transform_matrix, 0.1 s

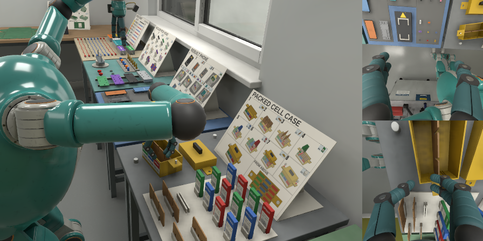R 412 -61 89, 3 0 -100, 100 8 3, 30, tips 0 -24 145, 12 23 147, -12 23 147. L 371 356 405, 0 -1 -100, 0 -100 1, 126, tips 0 75 145, 12 -74 147, -12 -74 147. Base. Camera 114 -907 696, 35 81 -46, 92 -38 5
right matrix: -0.083 0.996 0.034 0.412 0.997 0.083 0.002 -0.061 -0.001 0.034 -0.999 0.089; gripper: 0.030; thumb: 0.000 -0.024 0.145; index: 0.012 0.023 0.147; middle: -0.012 0.023 0.147
left matrix: 1.000 0.003 0.003 0.371 0.003 -1.000 -0.007 0.356 0.003 0.007 -1.000 0.405; gripper: 0.126; thumb: 0.000 0.075 0.145; index: 0.012 -0.074 0.147; middle: -0.012 -0.074 0.147
base: 0.000 0.000 0.000

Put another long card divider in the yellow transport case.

right matrix: -0.057 0.998 0.024 0.401 0.998 0.057 -0.007 -0.113 -0.009 0.024 -1.000 0.089; gripper: 0.031; thumb: 0.000 -0.025 0.145; middle: -0.012 0.024 0.147
left matrix: 1.000 0.003 0.002 0.370 0.003 -1.000 -0.006 0.356 0.002 0.006 -1.000 0.405
